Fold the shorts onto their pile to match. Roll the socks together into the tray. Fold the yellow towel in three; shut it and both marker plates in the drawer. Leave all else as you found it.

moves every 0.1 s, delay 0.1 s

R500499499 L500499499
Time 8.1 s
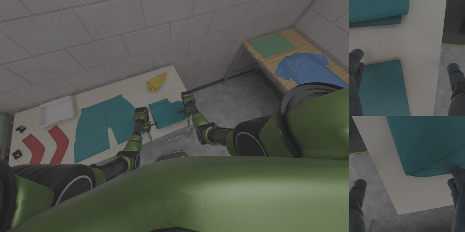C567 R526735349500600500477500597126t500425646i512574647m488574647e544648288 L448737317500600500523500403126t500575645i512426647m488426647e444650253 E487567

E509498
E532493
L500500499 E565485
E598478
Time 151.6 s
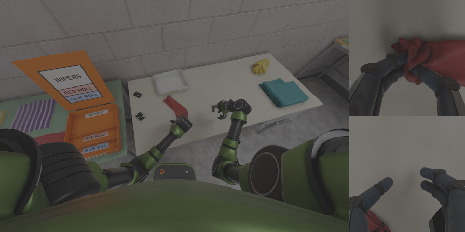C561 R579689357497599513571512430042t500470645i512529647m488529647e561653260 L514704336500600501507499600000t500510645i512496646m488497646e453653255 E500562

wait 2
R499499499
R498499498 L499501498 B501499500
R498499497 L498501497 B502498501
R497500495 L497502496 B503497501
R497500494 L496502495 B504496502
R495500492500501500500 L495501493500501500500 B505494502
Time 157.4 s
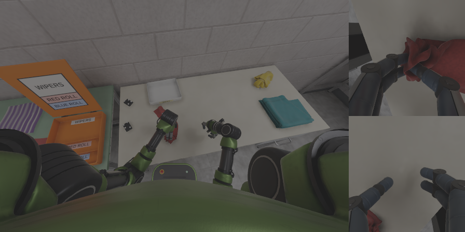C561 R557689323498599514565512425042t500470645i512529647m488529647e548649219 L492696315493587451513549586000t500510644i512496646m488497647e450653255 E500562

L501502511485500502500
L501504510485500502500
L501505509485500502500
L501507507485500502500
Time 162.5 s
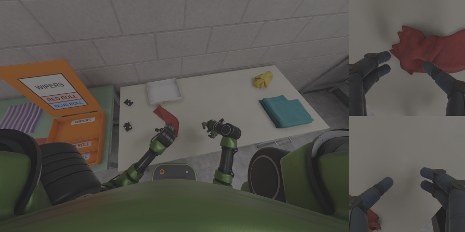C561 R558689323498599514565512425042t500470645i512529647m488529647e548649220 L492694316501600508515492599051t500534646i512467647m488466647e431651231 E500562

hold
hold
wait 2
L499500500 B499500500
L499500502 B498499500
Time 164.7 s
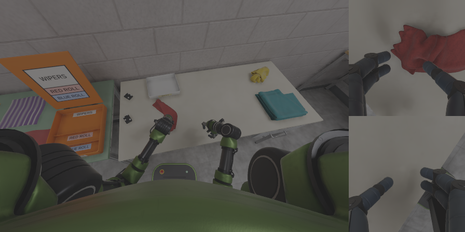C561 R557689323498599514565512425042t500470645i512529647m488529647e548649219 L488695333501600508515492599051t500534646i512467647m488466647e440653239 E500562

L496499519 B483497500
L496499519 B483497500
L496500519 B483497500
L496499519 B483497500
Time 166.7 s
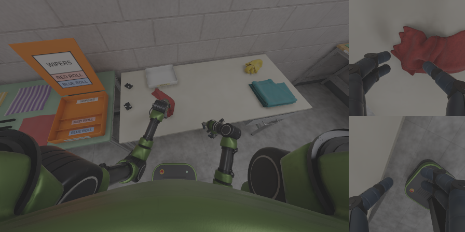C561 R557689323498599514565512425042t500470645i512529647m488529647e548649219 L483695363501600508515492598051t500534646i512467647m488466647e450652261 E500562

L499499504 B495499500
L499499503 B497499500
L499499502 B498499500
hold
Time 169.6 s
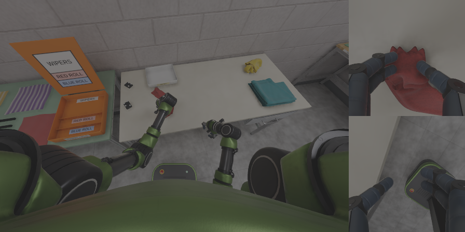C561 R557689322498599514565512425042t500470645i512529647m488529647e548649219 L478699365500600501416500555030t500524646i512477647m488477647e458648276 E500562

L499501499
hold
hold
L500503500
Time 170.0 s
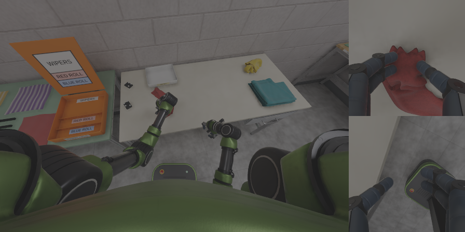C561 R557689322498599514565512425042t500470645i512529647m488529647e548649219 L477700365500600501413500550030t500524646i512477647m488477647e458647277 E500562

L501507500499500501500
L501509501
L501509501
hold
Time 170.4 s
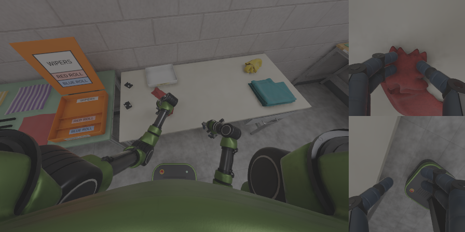C561 R557689322498599514565512425042t500470645i512529647m488529647e548649219 L478703366499600499413500550030t500524646i512477647m488477647e459647278 E500562

L500503499
hold
hold
hold
hold
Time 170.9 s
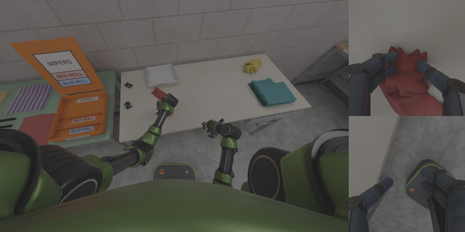C561 R557689322498599514565512425042t500470645i512529647m488529647e548649219 L478704366499600500413500550030t500524646i512477647m488477647e459647278 E500562

L500500500
L500501499
L500502499
L499502499
L499502499
L499502499
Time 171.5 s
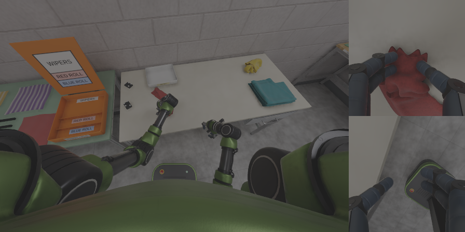C561 R557689322498599514565512425042t500470645i512529647m488529647e548649219 L478704366499600500413500550030t500524646i512477647m488477646e459647278 E500562

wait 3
Lt500495500i500505500m500504501
Lm500504500
L500502499t500495500i500505500m500505500
Lt500495500i500505500m500505500
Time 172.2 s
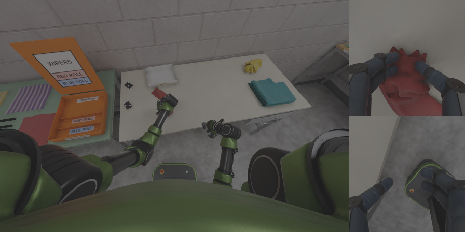C561 R557689323498599514565512425042t500470645i512529647m488529647e548649219 L478705366500600500413500550023t500520646i512481647m488480646e459647278 E500562

Lt500495500i500505500
L499501499t500495500i500505500m500504501
Lt500495500i500505500m500504501
L499502499t500495500i500505500m500505500
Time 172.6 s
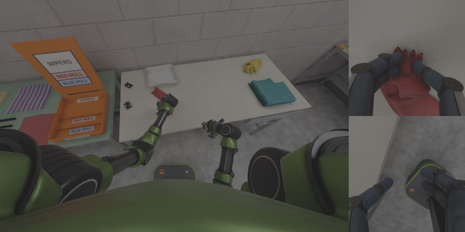C561 R557689323498599514565512425042t500470645i512529647m488529647e548649219 L478704366499600500413500550012t500515646i512486647m488484647e459647278 E500562

Lt500495500i500506500m500505500
Lt500494500i500506500m500505500
L499501499t500494499i500506499m500505500
Lt500494499i500507499m500505500
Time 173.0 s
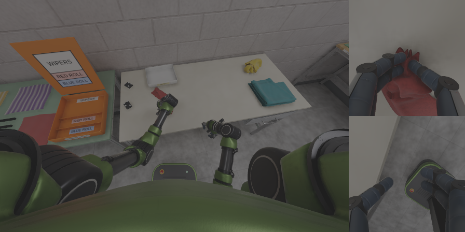C561 R557689323498599514565512425042t500470645i512529647m488529647e548649219 L478704366499600500413500550002t500510646i512492648m488489647e459647278 E500562

Lt500499499i500507499m500506500
Li500507499m500503500
Lt500491497i500507497m500506498
Lt500478489i500515492m500514493
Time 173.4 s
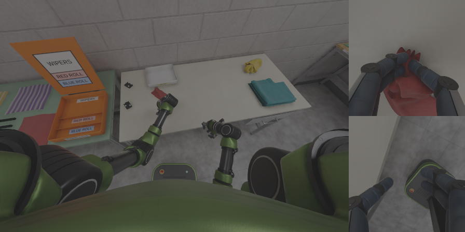C561 R557689323498599514565512425042t500470645i512529647m488529647e548649219 L478704366500600500413500550001t500511646i512494648m488492647e459647278 E500562

Lt500468480i500524485m500523487
Lt500467478i500527484m500525486
hold
L500502499
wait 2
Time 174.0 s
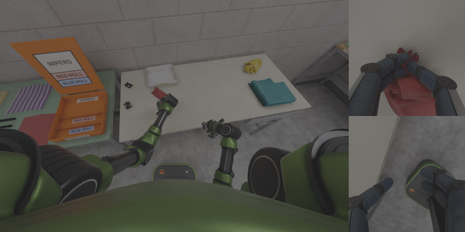C561 R557689323498599514565512425042t500470645i512529647m488529647e548649219 L478705366499600500413500550000t500507645i512495647m488493646e459647278 E500562

L499501499
hold
L499502499
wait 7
L499494498502500500500
L499489497503499500500
L499485496504499500500
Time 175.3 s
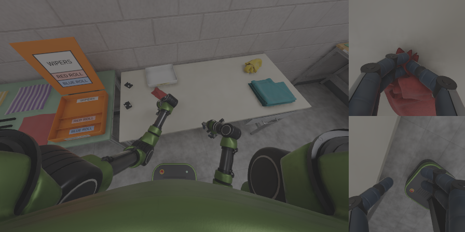C561 R557689322498599514565512425042t500470645i512529647m488529647e548649219 L478703365499600501413499549000t500507645i512495647m488494646e458647277 E500562

L500484495504500501500
L500485494505500501500
L501485493505500501500
L501486492506498500500
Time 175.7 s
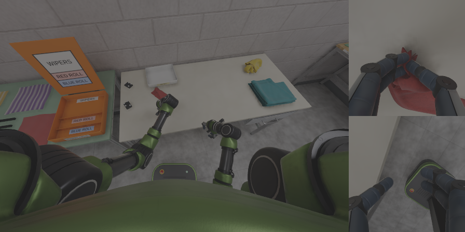C561 R557689322498599514565512425042t500470645i512529647m488529647e548649219 L478698364499600507413495549000t500507645i512495647m488494646e458649273 E500562

L502487489507495500500
L503488485508494500500
L504488482508493500500
L505490479508493500500
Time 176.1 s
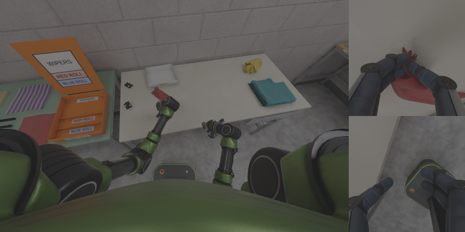C561 R557689322498599514565512425042t500470645i512529647m488529647e548649219 L479693360498599516410491543000t500507645i512495647m488494646e456650267 E500562

L506492478508492500500
L507497478507493500500
L507500479506493500500
L508504480505493499500
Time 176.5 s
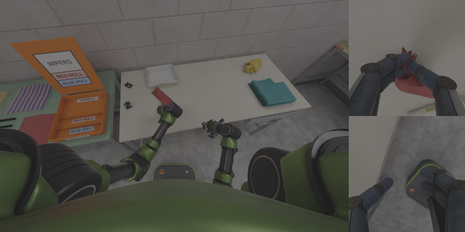C561 R557689323498599514565512425042t500470645i512529647m488529647e548649219 L481692352496597525407487533000t500507645i512495647m488494646e454652261 E500562

L509506481505493499500
L510508480504493498500
L510509480504493498500
L510509481504493499500
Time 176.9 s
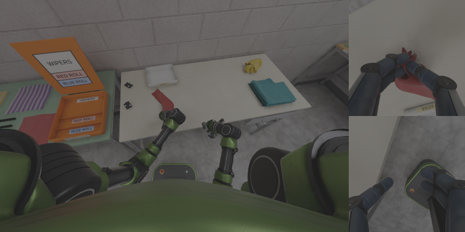C561 R557689323498599514565512425042t500470645i512529647m488529647e548649219 L486695345495595531403487523000t500507645i512495647m488494646e453653256 E500562

L510509482504494499500
L509509483503494499500
L508508484502495498500
L508507485502495498500
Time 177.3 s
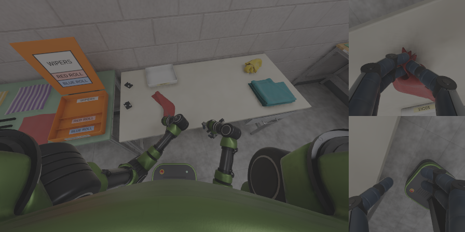C561 R557689323498599514565512425042t500470645i512529647m488529647e548649219 L489698340494594534402488516000t500507645i512495647m488494646e452653254 E500562

L507506485502496498500
L507506486502496499500
L507506486501496499500
L508506487501496499500
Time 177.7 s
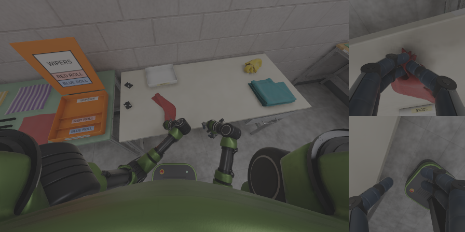C561 R557689323498599514565512425042t500470645i512529647m488529647e548649220 L491700335493593536401489511000t500507645i512495647m488494646e451653253 E500562

L507506488501497499500
L504505492501498499500
hold
L500500498
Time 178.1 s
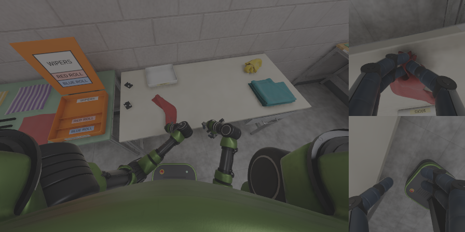C561 R557689323498599514565512425042t500470645i512529647m488529647e548649220 L493702332493593537401490508000t500507645i512495647m488494646e451653252 E500562

L500499499
hold
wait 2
L501500496
L502500492501499500500
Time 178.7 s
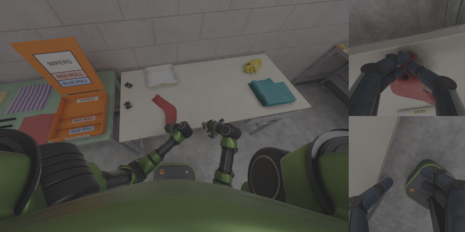C561 R557689323498599514565512425042t500470645i512529647m488529647e548649219 L493702332493593537401490508000t500507645i512495647m488494646e451653252 E500562

L503501489502499499500
L503502488503498499500
L503503487
L503504486502498500500
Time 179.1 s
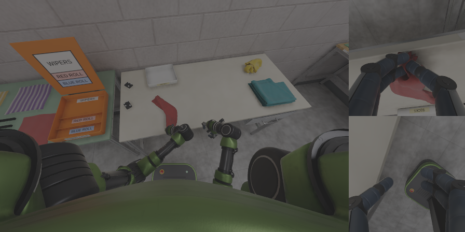C561 R557689323498599514565512425042t500470645i512529647m488529647e548649220 L495703328493592539401490506000t500507645i512495647m488494646e450653250 E500562

L503504486
L503505487
L503505489
L502504491
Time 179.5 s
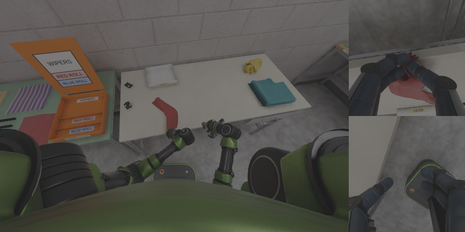C561 R557689323498599514565512425042t500470645i512529647m488529647e548649220 L496704324493591540401490504000t500507645i512495647m488494646e449653249 E500562

L502503494
hold
hold
hold
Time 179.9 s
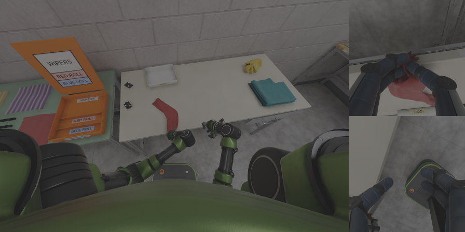C561 R557689323498599514565512425042t500470645i512529647m488529647e548649220 L496705323493591540401490504000t500507645i512495647m488494646e448653249 E500562

L499499499t500470480i500525485m500523487
Lt500480487i500515490m500514492
Lt500502497i500496497m500496498
Lt500517501i500482500m500483501
Lt500521502i500480501m500481502
Lt500518502i500483501m500484502
Lt500507500i500493500m500493500
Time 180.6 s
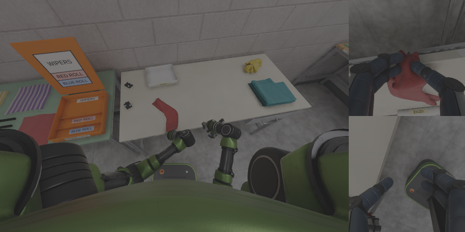C561 R557689323498599514565512425042t500470645i512529647m488529647e548649220 L496705323493591540401490504028t500523645i512478647m488478647e448653249 E500562

Lt500501500m500498500
hold
Lm500501500
L500499499
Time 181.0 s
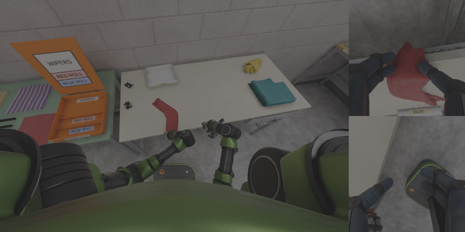C561 R557689323498599514565512425042t500470645i512529647m488529647e548649220 L496705323493591540401490504035t500527645i512474646m488474647e448653249 E500562

hold
hold
L500499500
hold
hold
L500499499
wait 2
L499499499
L500497498502502501500t500509500i500492500m500491500
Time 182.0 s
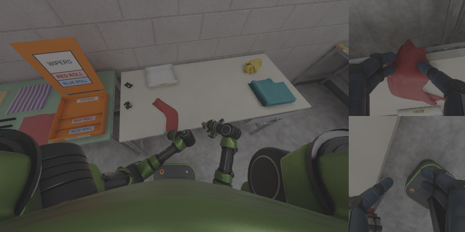C561 R557689323498599514565512425042t500470645i512529647m488529647e548649220 L497705323493591540401490504035t500526645i512474646m488475647e448653249 E500562

L500494494505505503500t500511500i500490500m500489500
L501492491507508505500t500509500i500491500
L501491489509509506500
L501492490509509507500
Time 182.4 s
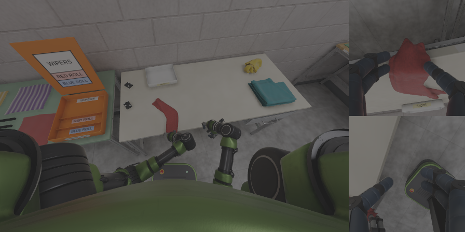C561 R557689323498599514565512425042t500470645i512529647m488529647e548649220 L497702320492588547402485511055t500537645i512465646m488465647e446653247 E500562

L501494491509510508500
L501495491508511509500
L501496491507511510500
L501497491506512511500
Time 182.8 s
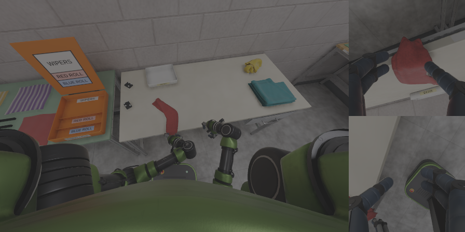C561 R557689323498599514565512425042t500470645i512529647m488529647e548649220 L497700317488581558407470523056t500537645i512464646m488464647e442653245 E500562

L501497492506512512500
L501497492506513513500
L501497492506513513500
L501498491507514513500
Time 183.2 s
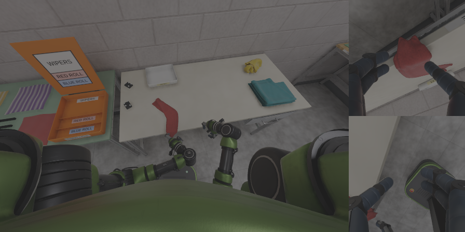C561 R557689323498599514565512425042t500470645i512529647m488529647e548649220 L498699315486575564416456533056t500537645i512464646m488464647e440653245 E500562

L500498492507514513500
L500499492507514514500
L500500493507514514500
L501501494507513515500
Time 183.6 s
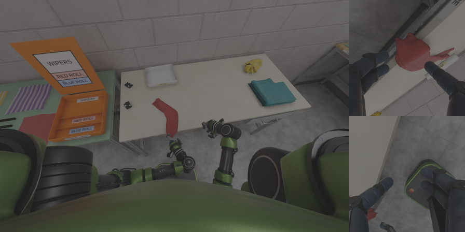C561 R557689323498599514565512425042t500470645i512529647m488529647e548649220 L498698312486567573432440542056t500537645i512464646m488464647e436653244 E500562

L501501494507512515500
L501502495507510516500
L501504495507509516500
L501506496507508515500
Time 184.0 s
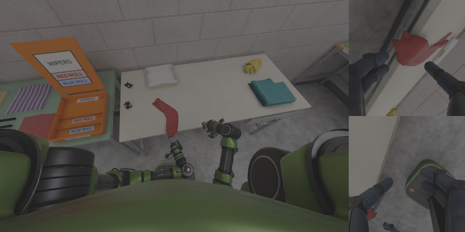C561 R557689323498599514565512425042t500470645i512529647m488529647e548649220 L498699311484557580451425544056t500537645i512464646m488464647e436653245 E500562

L501507496506508515500
L501507496506508514500
L501507496505508514500
L500508497505508513500
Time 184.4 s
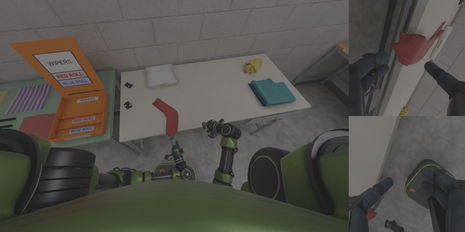C561 R557689323498599514565512425042t500470645i512529647m488529647e548649220 L499701310482548586470414542056t500537645i512464646m488464647e437653246 E500562

L500508497505507512500
L500509498505507512500
L501509498505506512500
L500507498504505510500
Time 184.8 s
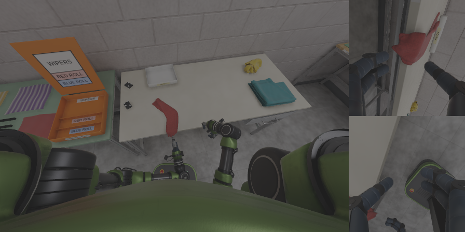C561 R557689323498599514565512425042t500470645i512529647m488529647e548649220 L499704309483540590488408538056t500537645i512464646m488464647e438653246 E500562

hold
L500501499
hold
hold
hold
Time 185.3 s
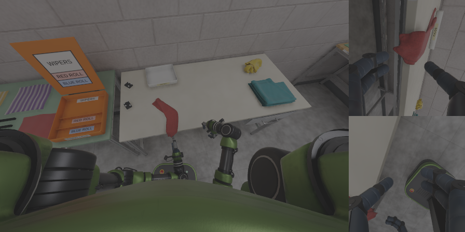C561 R557689323498599514565512425042t500470645i512529647m488529647e548649220 L499705309483537591493407537056t500537645i512464646m488464647e438653246 E500562

hold
L498502502t500507500i500493500m500493500
L496505505
L494507507
L494507508
L494507508
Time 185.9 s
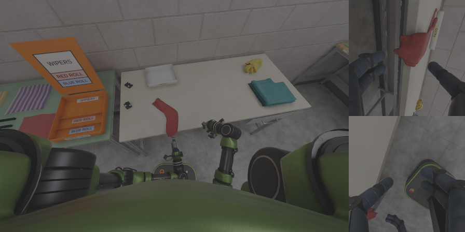C561 R557689323498599514565512425042t500470645i512529647m488529647e548649220 L498707311483537591493407537068t500543645i512458646m488458647e438653246 E500562

L495506509
L495506510
L495505510
L495504511
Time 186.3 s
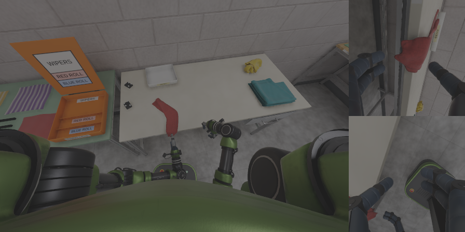C561 R557689323498599514565512425042t500470645i512529647m488529647e548649220 L496710314483537591493407537069t500544645i512458646m488458647e439653246 E500562

L495503512
L496502513
L497501514
L497500515
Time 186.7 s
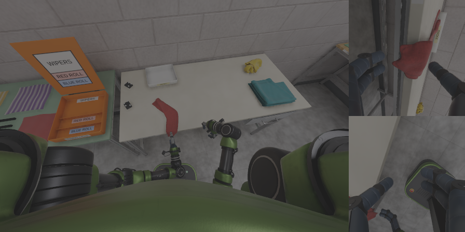C561 R557689323498599514565512425042t500470645i512529647m488529647e548649220 L494711319483537591493407537069t500544645i512458646m488458647e439653245 E500562

L497499515
L497497513
L498494511
L498491508
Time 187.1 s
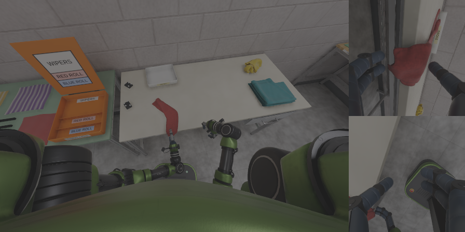C561 R557689323498599514565512425042t500470645i512529647m488529647e548649220 L494710324483537591493407537069t500544645i512458646m488458647e439653245 E500562

L499488505
L499486502
L499487500
L500488499
